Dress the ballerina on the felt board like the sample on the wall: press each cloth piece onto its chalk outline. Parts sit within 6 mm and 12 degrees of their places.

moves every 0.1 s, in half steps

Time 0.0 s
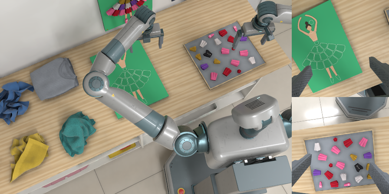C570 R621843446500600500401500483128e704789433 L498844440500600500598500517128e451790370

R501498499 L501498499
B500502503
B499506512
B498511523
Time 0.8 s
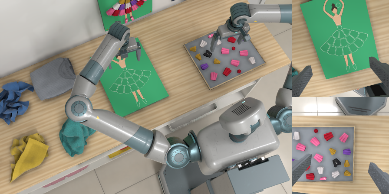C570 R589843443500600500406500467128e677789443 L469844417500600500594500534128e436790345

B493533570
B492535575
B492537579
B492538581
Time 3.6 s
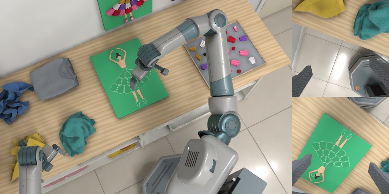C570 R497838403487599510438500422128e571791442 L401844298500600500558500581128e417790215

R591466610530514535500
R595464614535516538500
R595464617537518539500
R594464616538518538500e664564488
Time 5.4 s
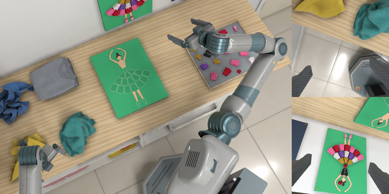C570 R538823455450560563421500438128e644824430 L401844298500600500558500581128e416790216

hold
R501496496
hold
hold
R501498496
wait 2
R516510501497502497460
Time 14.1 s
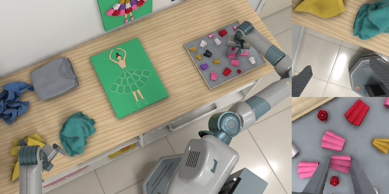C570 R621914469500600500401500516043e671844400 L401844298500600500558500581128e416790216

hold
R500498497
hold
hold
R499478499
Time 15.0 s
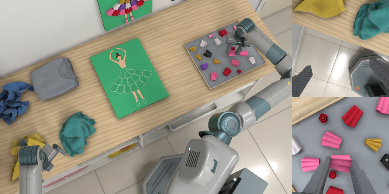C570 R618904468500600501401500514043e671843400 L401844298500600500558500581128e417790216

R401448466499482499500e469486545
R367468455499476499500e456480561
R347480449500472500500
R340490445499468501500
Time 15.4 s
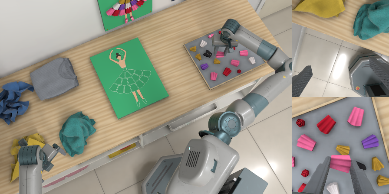C570 R596899461501600501400501500043e665840409 L401844298500600500558500581128e416790216

R336496444499464501500
R334498442499462501500
R333498444500460503500
R334498442500460503500
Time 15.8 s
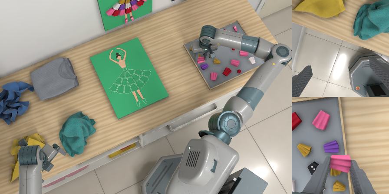C570 R569899453501600501402501479043e652832424 L401844298500600500558500581128e416790216

R334498442499460504500
R334498442499458501500
R333498444499456501500
R333498444499456501500e335450570
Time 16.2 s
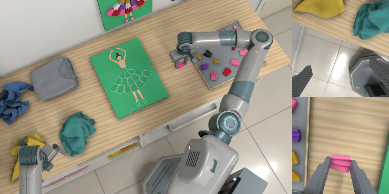C570 R542899444501600500410501456043e629824438 L401844298500600500558500581128e416790215

R333498444499456501500e329452558
R334496445500458503500e323452544
R336496444500458503500
R334498445500460503500
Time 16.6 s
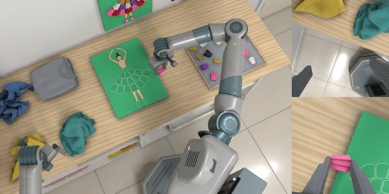C570 R514899435500600500424501435043e600817447 L401844298500600500558500581128e417790215

R334498445499460501500
R334498445500462503500
R334498445500462503500e319488484
R336498444501464501500
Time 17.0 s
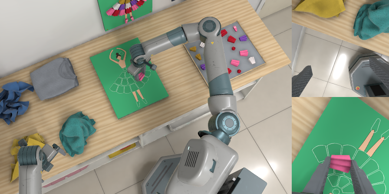C570 R487899427500600500440500420043e571814447 L401844298500600500558500581128e417790215

R337500445501466501500
R347508447501472501500
R363514454500476503500
R394524465500482503500
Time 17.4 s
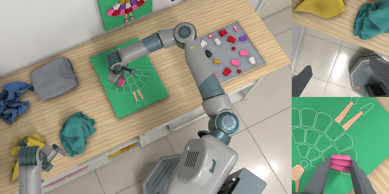C570 R461900418501600500454500411043e544814441 L401844298500600500558500581128e417790215

R429530478500486503500
R463524489
hold
hold
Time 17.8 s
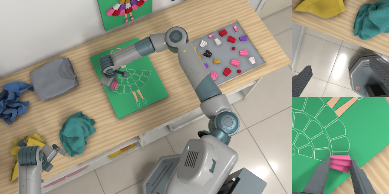C570 R454904416500600500458500409043e535818437 L401844298500600500558500581128e417790215

hold
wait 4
R503500503
hold
hold
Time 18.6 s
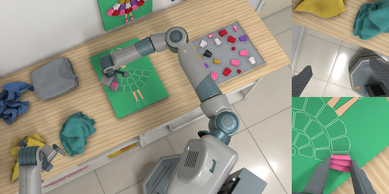C570 R454904416500600500458500409043e535818437 L401844298500600500558500581128e417790215

hold
R503498500
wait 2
R501506499
R499518499
R499528499
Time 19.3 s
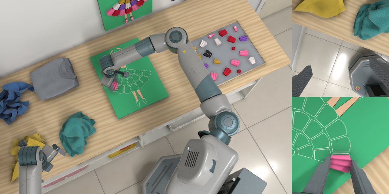C570 R454906416500600500458500409043e535818437 L401844298500600500558500581128e417790215

R500530500e490514496
R501522499
R503514500
R503506500
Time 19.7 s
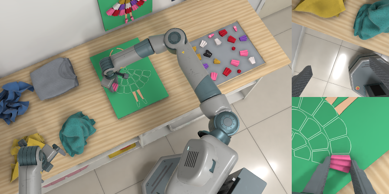C570 R454910416500600500458500409043e534820437 L401844298500600500558500581128e417790215

hold
hold
hold
R501500499500502500510
R501498499500502500506
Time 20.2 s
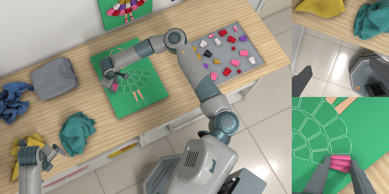C570 R454910416500600500458500409048e534820437 L401844298500600500558500581128e417790215

hold
R503498500
R503496500
R503486500
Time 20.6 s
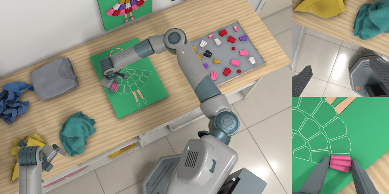C570 R454910416500600500457500410049e534820437 L401844298500600500558500581128e417790215

R503474500
R501472499
R503480500500500500477
R507492507
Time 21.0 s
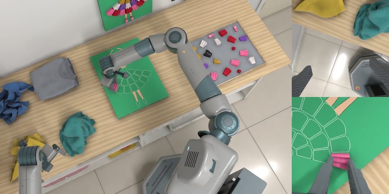C570 R454907416500600500457500410026e534819437 L401844298500600500558500581128e417790215

R510500516
R510502516
hold
R503500503
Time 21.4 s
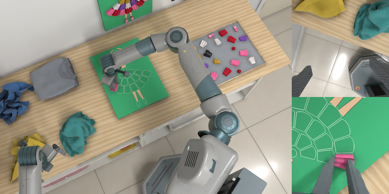C570 R455907418500600500457500410026e536819437 L401844298500600500558500581128e417790215

R500498500500500500480
R501498499
hold
hold
R503500500
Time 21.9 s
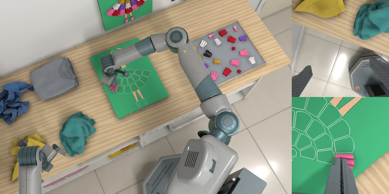C570 R455907418500600500457500410002e536819437 L401844298500600500558500581128e417790215

R503506500
R503512500
R503512500
hold
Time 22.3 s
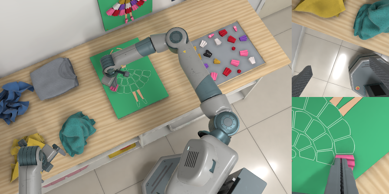C570 R455908418500600500457500410002e536820437 L401844298500600500558500581128e417790215

hold
hold
R501486499
R504466501
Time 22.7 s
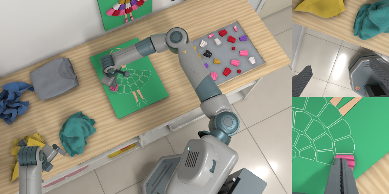C570 R455908418500600500457500410002e536820437 L401844298500600500558500581128e417790215

R516444507501502501500
R535436515501508501540
R569446530500514500540e568468525
R603462544500520500540e598476535
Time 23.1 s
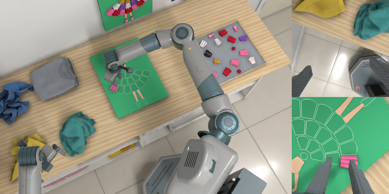C570 R462899421500600500453500412047e541815439 L401844298500600500558500581128e417790215

R632480558500526500518e626486541
R647492565500532500500e644496539
R654498569499536499500e656504534
R657500569499540499500e654510524
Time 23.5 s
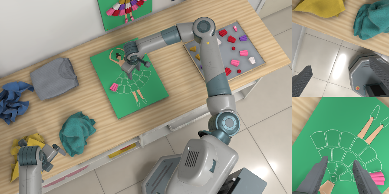C570 R485897432499600500438500422056e565813446 L401844298500600500558500581128e417790215

R657500569499542499500e660514515
R657502569499544499500e658520505
R657500569500546500500e658518494
R657502569500546497500
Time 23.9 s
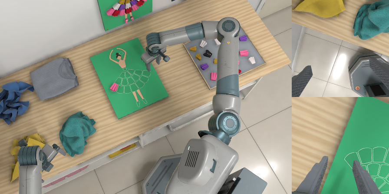C570 R511898444499600500420499440056e592815448 L401844298500600500558500581128e417790215

R656502567500548497500
R656500567500548497500
R657500569500548500500
R657500569500548500500
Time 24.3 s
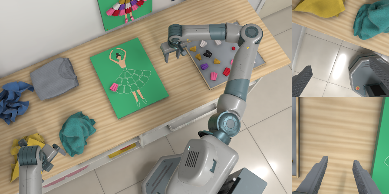C570 R537898455499600500407499464056e618821443 L401844298500600500558500581128e417790215

R656502567501548499500
R656502567501550499500
R656502567501550499500
R656500567500548497500
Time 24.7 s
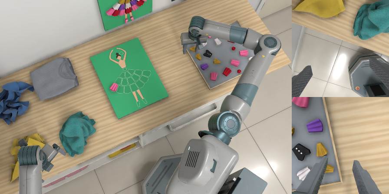C570 R562899467499600500400499492056e638828433 L401844298500600500558500581128e417790215

R657500569500546497500
R657500569501544499500
R657500569501544499500e562528449
R656500567501542499500e551530455
